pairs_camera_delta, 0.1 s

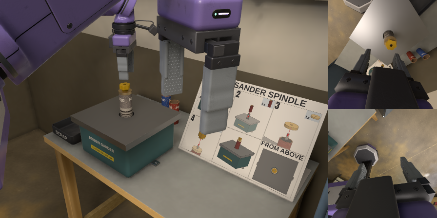R 32 -9 340, -1 89 46, 39 42 -82, 94. L -117 -117 898, 0 89 45, 13 -45 88, 62. Base. Camera 624, 1 -89 -46

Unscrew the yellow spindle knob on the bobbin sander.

R: position x=+0 y=+0 z=+0 | L: position x=-9 y=+5 z=+23 rotation rx=-0.2 ry=+28.0 rz=+14.4 | base forward=+0 left=+0 turn_left=+0.0
